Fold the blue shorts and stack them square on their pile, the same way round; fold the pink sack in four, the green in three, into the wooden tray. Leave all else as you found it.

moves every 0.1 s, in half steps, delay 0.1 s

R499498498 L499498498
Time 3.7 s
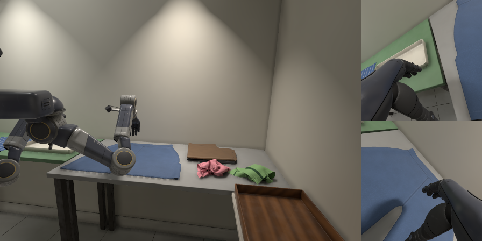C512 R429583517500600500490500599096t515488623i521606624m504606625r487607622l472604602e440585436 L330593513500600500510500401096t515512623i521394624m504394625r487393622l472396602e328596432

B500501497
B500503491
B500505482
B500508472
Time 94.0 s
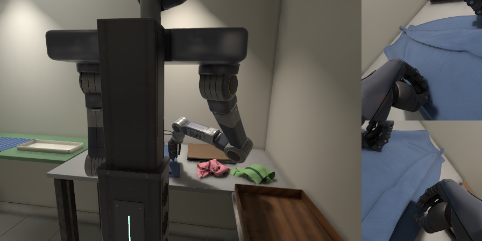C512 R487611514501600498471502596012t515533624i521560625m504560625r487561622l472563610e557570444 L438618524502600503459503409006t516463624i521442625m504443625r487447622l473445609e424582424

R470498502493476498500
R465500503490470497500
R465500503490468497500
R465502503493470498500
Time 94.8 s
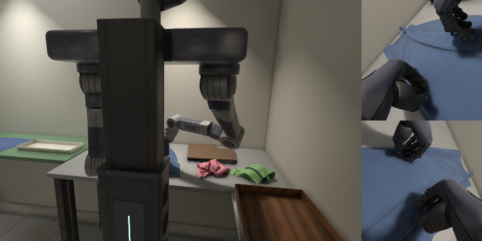C512 R475613516509599489438514577012t515533624i521560625m504560625r487561622l472563610e553562460 L438618524502600503459503409006t516463624i521442625m504443625r487447622l473445609e424582424

R494506499500494500500
hold
hold
hold
hold
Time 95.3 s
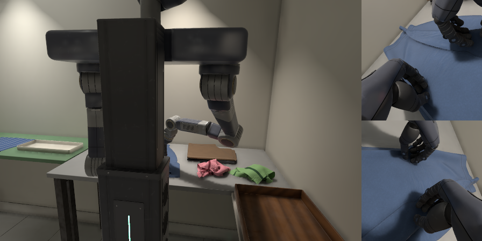C512 R474614516509599490435514575012t515533624i521560625m504560625r487561622l472563610e553562460 L438618524502600503459503409006t516463624i521442625m504443625r487447622l473445609e424582424

R499502498
R500506497
R500510497 L499504498
R500510497
R500510497
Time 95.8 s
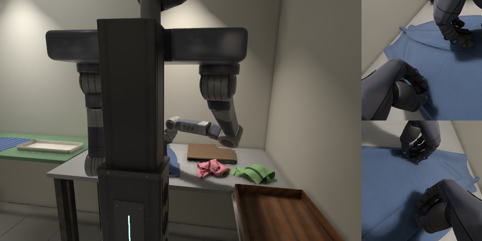C512 R474616516509599490435514575012t515533624i521560625m504560625r487561622l472563610e553562460 L438618524502600503459503409006t516463624i521443625m504443625r487447622l473445609e424582424

R500508497
R502506499
hold
Rr500501500
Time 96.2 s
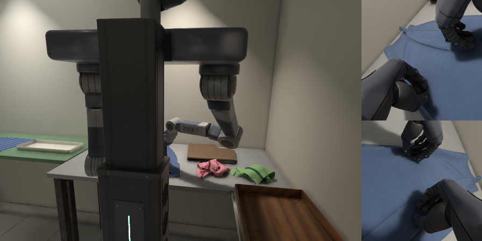C512 R474617516509599490435513575012t515533624i521560625m504560625r487560621l472563610e553563459 L438618524502600503459503409006t516463624i521443625m504443625r487447622l473445609e424582424

hold
Rm500501501
R500502497
Rt501501500
hold
Rm500501500r500500501
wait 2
Rt500499500
R508502497m500501501
R516502495r500501500
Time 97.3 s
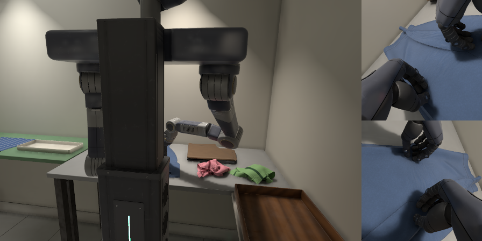C512 R474617515509599490435513575012t515533624i521560625m504560625r488561622l472563610e553563459 L438618524502600503459503409006t516463624i521443625m504443625r487447622l473445609e424582424

R524502495 L499504498
R526502496
R526502496
R525502494r500499499
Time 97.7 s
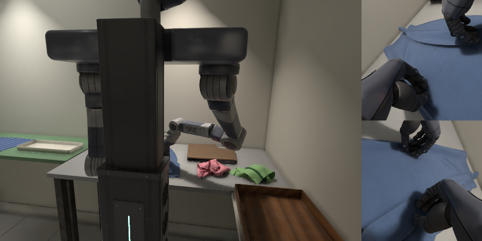C512 R479617515509599490435513575013t515533624i521561626m504561626r488562622l472563610e556564456 L438618524502600503459503409005t516463624i521443625m504443625r487447622l473445609e424582424

R525502494
R525502494
R525502494i499499499m500500499
R525502494
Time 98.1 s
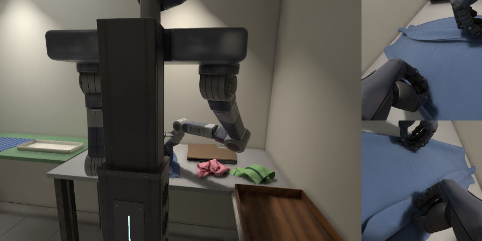C512 R484617514509599490435513575013t515533624i521561625m504561626r488561621l472563610e559565452 L438618524502600503459503409005t516464624i521443625m504443625r487447621l473445609e424582424

R526502496m500499499
R525500494i500499500
R525500494 Li500499500
R524500495
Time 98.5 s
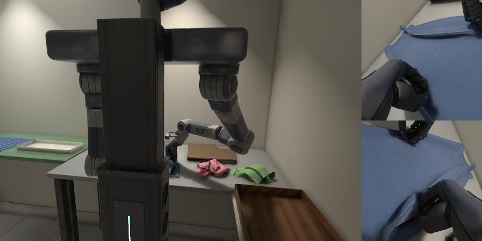C512 R490617513509599490435514575013t515533624i520560625m504561625r488561621l472563610e562565449 L438618524502600503459503409005t516464624i521443625m504443625r487447621l473445609e424582424

R524500495
R524502495i501499500
R522502493
R522500496
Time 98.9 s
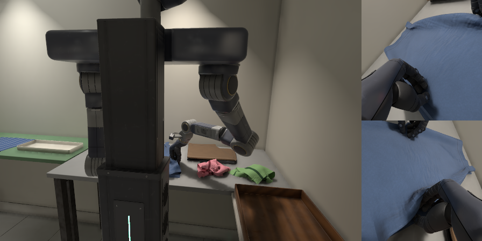C512 R496618512509599490435514575012t515533624i521560625m504561625r488561621l472563610e564566445 L438618524502600503459503409006t516464624i521443625m504443625r487447621l473445609e424582424

R524500495i500501500
R524502495
R524504495
R524504495
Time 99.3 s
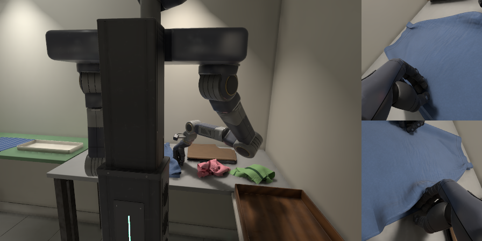C512 R500618512509599490435513575013t515533624i521561625m504560625r488561621l472563610e567566441 L438618524502600503459503409006t516464624i521443625m504443625r487447621l473445609e424582424

R524504495
R524504495
R522504496i499498500
hold
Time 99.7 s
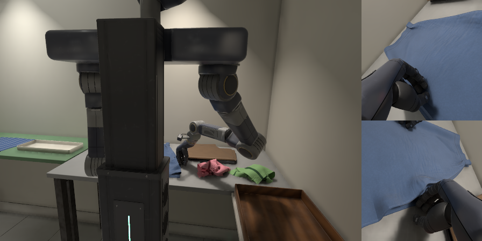C512 R505619511509599490435513575013t515533624i521561625m504560625r488561621l472563610e568566438 L438618524502600503459503409005t516464624i521443625m504443625r487447621l473445609e424582424

hold
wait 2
R499494498500502500500t500497500i500504500m500503500r500503500l500503500 L497498500500498500500l500499500
R497486500500506500500t500496500i500506500m500505500r500505500l500505500 L497490500500496500500t499503501i500497501m500497501r500495500l499495500
R492476503501508502500t500495500i500506500m500505500r500505500l500505500 L498480501500496500500t499508501i500493501m500492501r500492500l500490500
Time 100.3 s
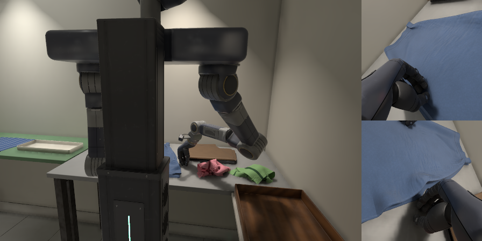C512 R505618511509599490436513575015t515532624i521562625m504562625r488562621l472564610e568566438 L438618524502600503460503408006t516464624i521442625m504443625r487447621l473445609e424582424

R490470503503510500500m500504500r500504500l500504500 L500474500500494500500t499505500i500495500m500495500r500491500l499491500
R488472504504514502500t500495500i500504500m500504500r500504500l500504500 L500476500500492500500t500508500i500492500m500491500r500491500l500489500
R486478505504518502500i500504500m500504500r500504500l500504500 L500482503500492500500t500502500i500498500m500498500r500495500l500496500
R485486506504518502500t500495500i500505500m500504500r500505500l500505500 L501488504500492500500t500507500i500493500m500493500r500491500l501492500
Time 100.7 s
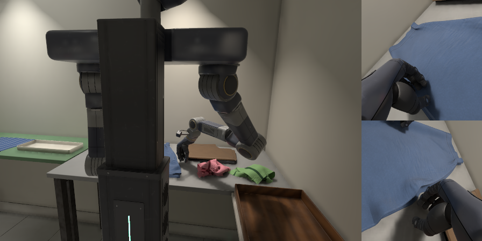C512 R503612512506599491443511581027t515526624i521568625m504568625r488568621l472570610e567567438 L438613525501600503465503406023t515472624i521434625m504434626r487436621l472432609e424582425

R484492509504516502500t500496500m500503500 L502492506500492500500t500503500i500497500m500498500r500495500l501497500
R484494512504518502500t500495500i500504500m500505500r500505500l500505500 L499494506501494502500t500508500i500493500m500493500r500492500l500493500
R484496512504518502500t500496500i500503500 L499496506501494502500t500503500i500498500m500497500r500497500l500498500
R482496513504518502500t500495500i500505500m500505500r500505500l500505500 L499496506502494499500t500507500i500493500m500493500r500494500l500493500
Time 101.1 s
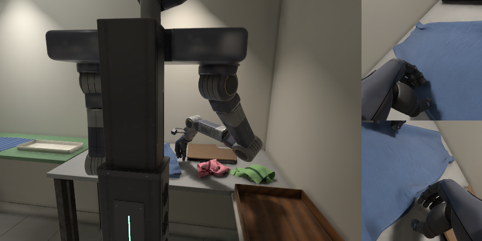C512 R500610515503600493454508589037t515521624i521573625m504573625r487574621l472576610e563569439 L438611526501600503470503405035t515478624i521428625m504428626r487427621l472426609e424582426

R483496515506518501500 L499496506502494499500t500503500i500497500m500497500r500498500l500497500
R482496516506516501500t500495500i500505500m500505500r500505500l500505500 L498498507500492500500t500507500i500493500m500494500r500494500l500493500
R482496516504516502500 L499498506500494500500t500503500i500498500m500498500r500497500l500497500
R482496516504518502500t500495500i500505500m500505500r500505500l501505499e485498521 L499496506500494500500t500506500i500494500m500494500r500493500l500495500
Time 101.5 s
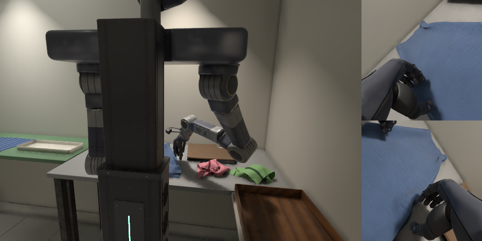C512 R496610518502600496466504594048t515516624i521578625m504579625r487579621l472581610e559570442 L438611528501600503475503403047t515484624i521422626m504422626r487422621l472419609e423582428

R483498515504518499500r500503500l501503499 L498496507500494500500t500503500i500497500m500497500r500497500l500498500
R485498516504518499500t500494500i500505500m500505500r500505500l500505500 L498498507500494500500t500506500i500494500m500494500r500494500l501497500
R483498517503518500500t500496500m500503500r500503500l500503500 L499500506500494500500t501503500i500497500m500497500r500498500l500497500
R483498515503518500500t500494500i500505500m500505500r500505500l500504500 L499498506500494500500t501506500i500494500m500494500r500494500l501496500
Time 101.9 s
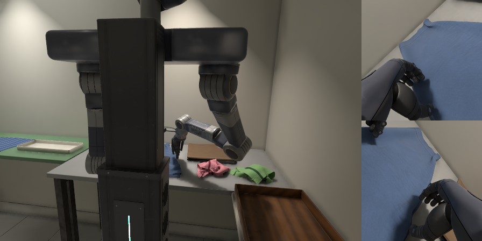C512 R492609522501600498480502598059t515510624i521584625m504584625r487585621l472588609e555570446 L437611530501600503479503402057t514489624i521417626m504417626r487416622l473415609e423582429

R483498515506518501500t500497500 L499498508500494500500t500503500i500497500m500497500r500497500l500496500
R485500513504518499500t500495500i500505500m500505500r500505500l500503499 L500498507500494500500t500506500i500494500m500494500r500494500l500494499
R484500512503516500500l500502499 L499500506500494500500t500504500i500497500
R487506512503516500500t500494500i500505500m500505500r500505500l500505498 L499506506500492500500t500506500i500494500m500494500r500494500l500495498
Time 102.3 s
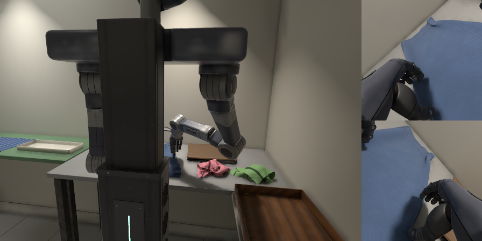C512 R488609526501600501493499600069t515505624i521589625m504589625r487590621l473590609e550570450 L437611532501600503484503401069t515495625i521411626m504411626r487411622l473409609e423582431

R485514511504518499500t500496500 L499510506503492500500
R487518509504516499500t500495500i500505500m500505500r500505500l499507497 L499514506503494500500t500506500i500495500m500495500r500495500l499494498
R489518505503512500500 L500514503500496500500i500496500r500496500
R494514505503508500500t500497500i500503500m500503500r500503500l499504498 L500510503500496500500
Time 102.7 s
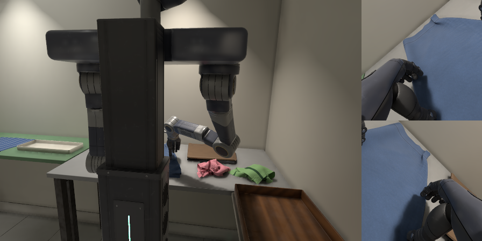C512 R485613529501600503505497600081t515499624i521595625m504595625r487595621l473594608e546570452 L437613533501600504489504401081t515501625i521405626m504405626r487405622l472404607e423582431

R497510502500506500500 L501508502
R500504500500504500500 L500504500500498500500
R499500498
hold
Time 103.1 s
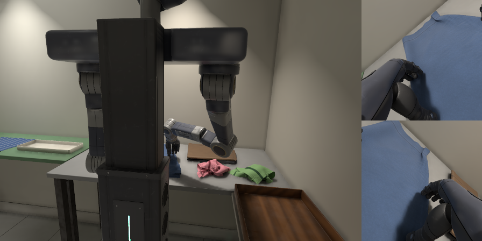C512 R485615530501600503509497599085t515497624i521597625m504597625r487597621l473594607e545570453 L437615534500600504491504400084t515503624i521403626m504404626r487403622l472403606e423582431

hold
L502500499
R502506499 L502506499
R502514499 L502514499
R500518497 L500518497
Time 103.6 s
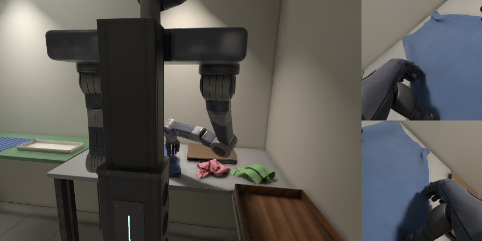C512 R485616530501600503509497600085t515497624i521597625m504597625r487597621l473594607e544570452 L437616534500600504491504400084t515503624i521403626m504404626r487403622l472403606e423582431

R499518498 L499516498
R500514500 L499514498
R502512499t501500500 L499514498m500499499
L500512497
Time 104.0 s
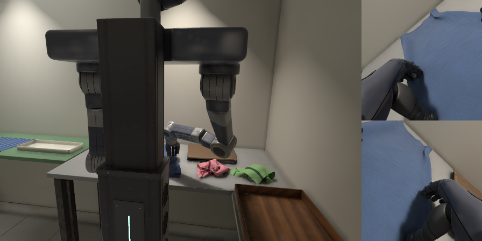C512 R485618530501600503509497600086t514496624i521597625m504597625r487597621l473594607e544570452 L437618534500600504491504400085t515504624i521403626m504404626r487403622l472403606e423582431

Rt502501500 L500510497
R500510497m501500501 Lr501500500
L499508496m500499500
R500508497t502502501 Lt500498500
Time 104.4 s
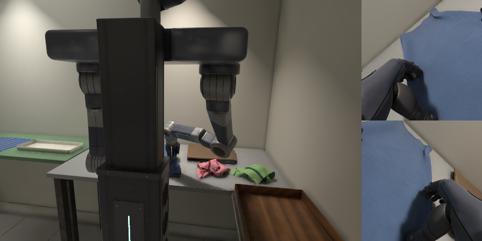C512 R485618530501600503509497600086t514496624i521597625m504596626r487597621l473594607e544570452 L437618534500600503491503400086t515504624i521403626m504403625r488403622l472403606e423582431

Rm500501500
Rt502503501 Lm500499500
Lt501498501
hold
Rm500501500 Lt501497501
Rt503503501 Lm500499501
hold
Rt502505501i500497500m500498500r500498500l500502499 L499508498t500496500i500503500m500502500r500502500l500501501
Rt501510501i500496501r500494500l500499501 Lt500490502i500504501m500503500r500505500l501504502
Rt501519501i500491501m500495500 Lt501478501i499509501m500506500
